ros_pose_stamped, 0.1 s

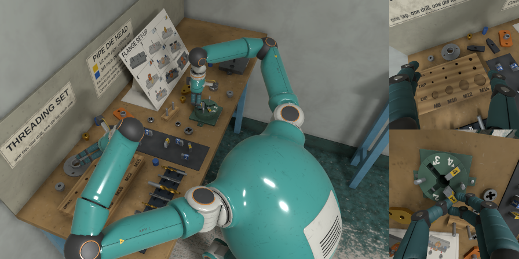R 464 -165 77, 0 0 -100, -50 87 0, 0, tips 0 -10 145, 12 9 145, -12 -6 134. L 470 299 199, 65 11 -75, 1 -99 -14, 126, tips 0 75 145, 12 -74 147, -12 -74 147. Base. Camera -173 567 980, 45 -50 -74, -74 -67 0
right_pose: {position: {x: 0.4639, y: -0.1651, z: 0.0768}, orientation: {x: 0.256, y: -0.967, z: 0.000, w: 0.002}}
right_gripper: {position: 0.0000}
right_thumb: {thumb_x: 0.0000, thumb_y: -0.0102, thumb_z: 0.1454}
right_index: {index_x: 0.0115, index_y: 0.0095, index_z: 0.1452}
right_middle: {middle_x: -0.0115, middle_y: -0.0056, middle_z: 0.1344}
left_pose: {position: {x: 0.4701, y: 0.2985, z: 0.1989}, orientation: {x: -0.935, y: 0.022, z: -0.349, w: 0.067}}
left_gripper: {position: 0.1261}
left_thumb: {thumb_x: 0.0000, thumb_y: 0.0751, thumb_z: 0.1454}
left_index: {index_x: 0.0115, index_y: -0.0741, index_z: 0.1465}
left_middle: {middle_x: -0.0115, middle_y: -0.0741, middle_z: 0.1465}
base: {forward: 0.0000, left: 0.0000, turn_left: 0.000}

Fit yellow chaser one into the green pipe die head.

right_pose: {position: {x: 0.4636, y: -0.1668, z: 0.0732}, orientation: {x: 0.250, y: -0.968, z: 0.008, w: 0.008}}
right_thumb: {thumb_x: 0.0000, thumb_y: 0.0011, thumb_z: 0.1399}
right_index: {index_x: 0.0115, index_y: 0.0016, index_z: 0.1425}
right_middle: {middle_x: -0.0115, middle_y: -0.0082, middle_z: 0.1334}
base: {forward: -0.0002, left: 0.0000, turn_left: 0.000}
